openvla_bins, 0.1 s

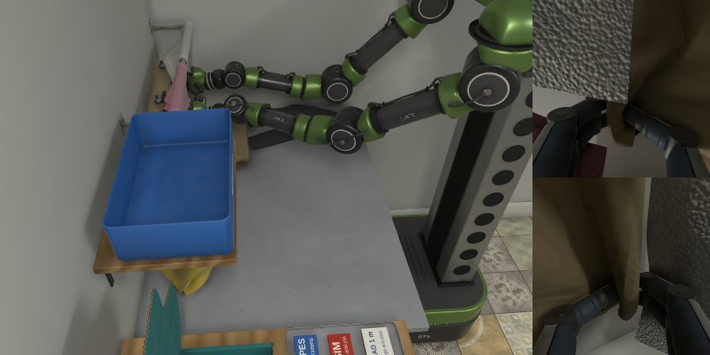R -340 -359 1488, -91 -27 -31, 41 -63 -66, 3, tips 0 -8 141, 12 12 146, -12 13 146. L -318 -221 1341, -91 -27 -31, -41 63 66, 2, tips 0 8 141, 12 -11 146, -12 -12 146. Base. Camera 1001, -3 -73 -68

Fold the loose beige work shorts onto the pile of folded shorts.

130 131 131 128 129 127 0 128 128 128 128 128 128 128 128 128 129 131 131 128 130 126 0 128 128 128 128 128 128 128 128 128 128 128 128
